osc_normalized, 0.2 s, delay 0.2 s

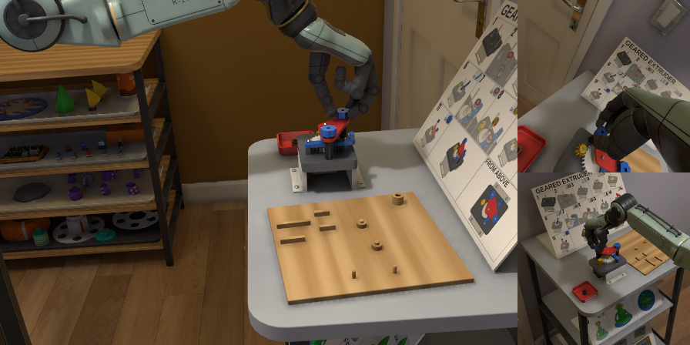R 570 -61 124, 0 0 -100, 97 -25 0, 14, tips 19 39 148, 31 72 150, 7 73 150, -13 51 67. Camera 193 -927 483, 22 86 -45, 96 -28 -7

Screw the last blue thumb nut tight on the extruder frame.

[0.001, 0.001, 0.005, 0.001, -0.003, -0.345, 1.00, 0.000, 0.000, 0.000, 0.000, 0.000, 0.000, 0.000, 0.000, 0.000, 0.000, 0.000, 0.000]
